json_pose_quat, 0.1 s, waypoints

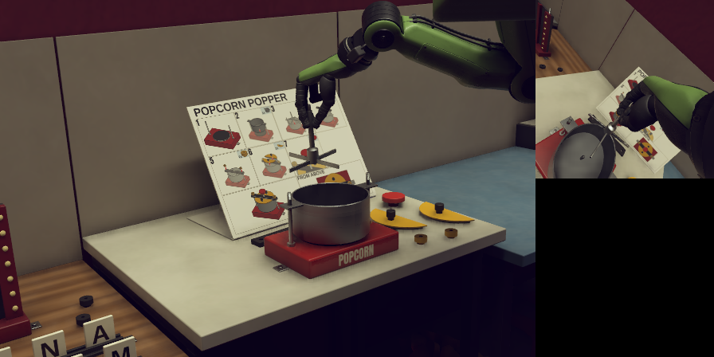R 374 -268 261, 16 -8 -98, 95 -26 18, 0, tips 14 41 123, 25 54 125, 5 47 123, -10 43 56. Base. Camera 43 966 528, 31 -91 -28, -95 -31 -5
{"arm": {"position": [0.374, -0.268, 0.261], "rotation": [0.083, 0.793, 0.602, 0.039], "gripper": 0.000, "thumb": [0.014, 0.041, 0.123], "index": [0.025, 0.054, 0.125], "middle": [0.005, 0.047, 0.123], "ring": [-0.010, 0.043, 0.056]}, "base": [0.000, 0.000, 0.000]}

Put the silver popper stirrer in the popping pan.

{"arm": {"position": [0.353, -0.267, 0.248], "rotation": [0.083, 0.790, 0.606, 0.041], "thumb": [0.016, 0.050, 0.120], "index": [0.022, 0.047, 0.122], "middle": [0.005, 0.045, 0.122]}}
